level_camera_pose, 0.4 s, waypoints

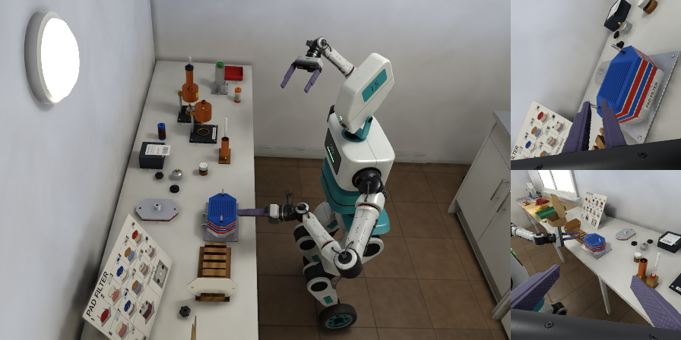R 269 1163 1844, -45 50 -74, -72 28 63, 128. L 42 1414 1265, -95 27 17, 32 80 51, 18. Base. Camera 1553, 5 68 73, 100 -7 0
R567791711455550426428528563128 L510854566405527517532580551018 B500500500

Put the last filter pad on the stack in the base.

L508849552410543503528552580021
